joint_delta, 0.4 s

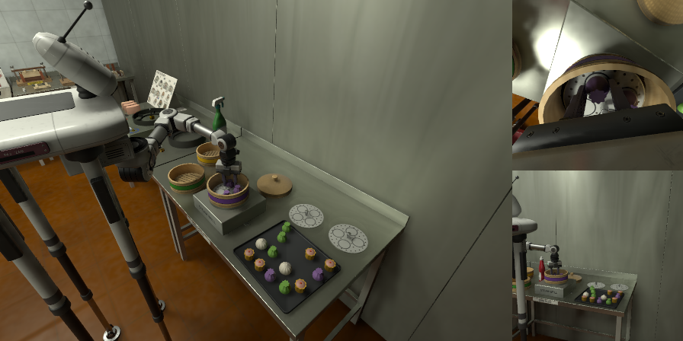R joints -54 99 88 128 82 86 59, 610 -68 122, 0 0 -100, 73 -68 0, 41. Torso joints 683. Base. Camera 155 -977 872, 46 69 -56, 83 -56 -1

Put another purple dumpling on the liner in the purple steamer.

R502499501497497501502512 B500500500
